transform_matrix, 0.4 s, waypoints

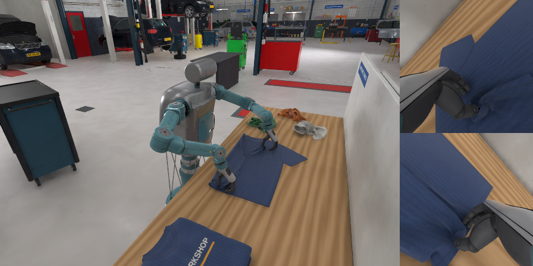R 412 -340 823, -34 0 -94, 94 0 -34, 38, tips 15 19 124, 21 72 124, 4 73 124. L 528 169 823, -34 0 -94, -94 0 34, 38, tips 15 -19 124, 21 -72 124, 4 -72 125. Base. Camera 753 -1220 1623, -42 78 -45, 89 46 -3
right matrix: 0.005 0.941 -0.339 0.412 1.000 -0.004 0.002 -0.340 0.000 -0.339 -0.941 0.823; gripper: 0.038; thumb: 0.015 0.019 0.124; index: 0.021 0.072 0.124; middle: 0.004 0.073 0.124
left matrix: -0.002 -0.941 -0.339 0.528 -1.000 0.002 0.001 0.169 0.000 0.339 -0.941 0.823; gripper: 0.038; thumb: 0.015 -0.019 0.124; index: 0.021 -0.072 0.124; middle: 0.004 -0.072 0.125
base: 0.000 0.000 0.000

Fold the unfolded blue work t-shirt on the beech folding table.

right matrix: 0.005 0.940 -0.341 0.438 1.000 -0.004 0.002 -0.345 0.000 -0.341 -0.940 0.821; gripper: 0.036; thumb: 0.015 0.026 0.123; index: 0.021 0.073 0.125; middle: 0.004 0.073 0.126
left matrix: -0.001 -0.940 -0.341 0.553 -1.000 0.001 0.002 0.169 -0.002 0.341 -0.940 0.821; gripper: 0.041; thumb: 0.015 -0.020 0.125; index: 0.021 -0.078 0.125; middle: 0.003 -0.075 0.126
